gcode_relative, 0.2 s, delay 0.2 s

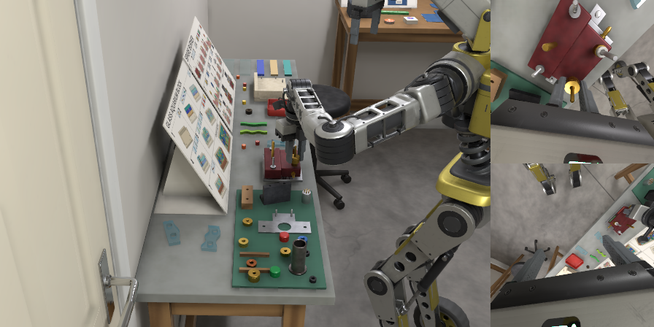R 339 36 363, 0 0 -100, 0 100 0, 110. L 374 310 65, 0 0 -100, -47 -88 0, 26. Camera -366 1484 889, 53 -67 -52, -78 -62 1

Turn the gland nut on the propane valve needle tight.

T2 G91 G1 X0.0 Y0.0 Z0.0 A0.0 B0.0 C0.0 S40.5
